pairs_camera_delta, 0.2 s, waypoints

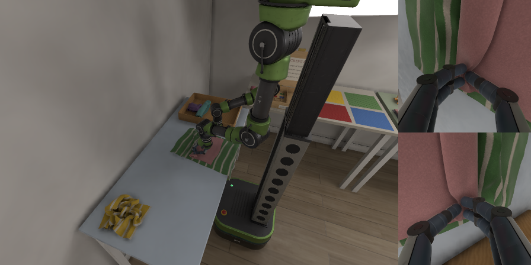R 63 17 1388, -47 53 71, -81 -58 -9, 0, tips 0 -13 145, 12 3 146, -12 4 147. L -17 127 1262, -47 53 71, 81 58 9, 0, tips 0 9 145, 12 -5 147, -12 -6 147. Base. Camera 1760, 0 -75 -66

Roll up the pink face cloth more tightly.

R: position x=-2 y=-9 z=-7 rotation rx=+0.0 ry=-0.1 rz=+0.2 grip=+1 thumb thumb_x=+0 thumb_y=+17 thumb_z=-8 index index_x=+0 index_y=-11 index_z=-6 middle middle_x=+0 middle_y=-16 middle_z=-8 | L: position x=-1 y=-8 z=-6 thumb thumb_x=+0 thumb_y=-17 thumb_z=-8 index index_x=+0 index_y=+13 index_z=-6 middle middle_x=+0 middle_y=+14 middle_z=-7 | base forward=+0 left=+0 turn_left=+0.0
